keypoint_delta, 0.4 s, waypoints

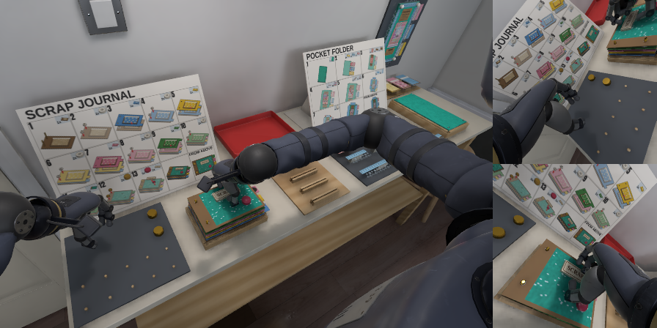R -25 536 441, 0 100 0, -51 0 86, 22, tips 17 21 106, 17 72 108, 6 44 74, -10 40 66, -22 39 60. L -282 504 301, 0 100 0, -8 0 -100, 36, tips 15 -21 125, 24 -72 126, 7 -73 125, -10 -40 66, -21 -39 59. Base. Camera 598, 4 69 72, 100 -6 0

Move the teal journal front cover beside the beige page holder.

R501507499502500497497500505t500500500i500501500m500500500r500500500l501500500 L499500501502499498502500498t500500500i500500500m500500500r500500500l501500499 B500500500
